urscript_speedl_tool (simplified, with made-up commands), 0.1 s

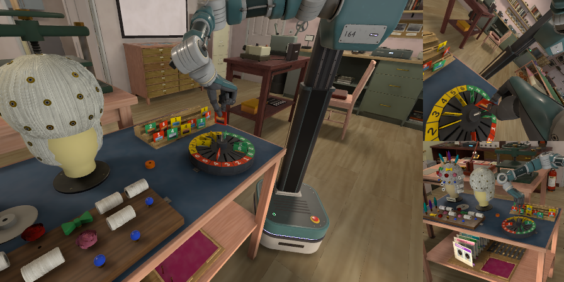R 41 247 620, 14 99 3, 70 -12 70, 0, tips 15 41 124, 16 54 126, 6 45 63, -10 43 56, -22 42 51. Base. Camera 414, 2 50 87, 100 -4 0

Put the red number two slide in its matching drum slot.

speedl(in_tool([-0.182, -0.031, 0.075, 0.12, -0.18, 1.04]), a=5)
rq_move(255)
set_thumb([0.000, 0.000, 0.000])
set_index([0.000, 0.000, 0.000])
set_middle([0.000, 0.000, 0.000])
set_ring([0.000, 0.000, 0.000])
set_little([0.000, 0.000, 0.000])
set_base([0.000, 0.000, 0.00])
